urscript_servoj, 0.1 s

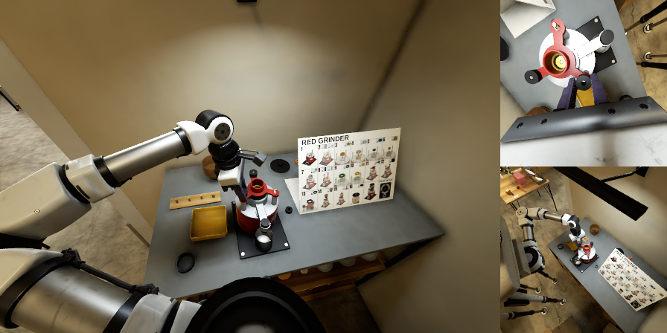R joints -84 104 77 129 61 81 -136, 580 49 211, 0 -25 -97, -100 -1 0, 27. Torso joints 633. Base. Head 4 44. Camera 252 5 629, 72 5 -69, 6 -100 0
servoj([-1.4724, 1.8142, 1.3366, 2.2537, 1.0660, 1.4104, -2.3786])
rq_move(193)
set_torso([0.633])
set_base([0.000, 0.000, 0.0000])
set_head([0.0648, 0.7614])

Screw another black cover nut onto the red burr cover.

servoj([-1.4717, 1.8092, 1.3512, 2.2596, 1.0800, 1.4013, -2.3798])
rq_move(218)
set_base([0.000, 0.000, 0.0001])
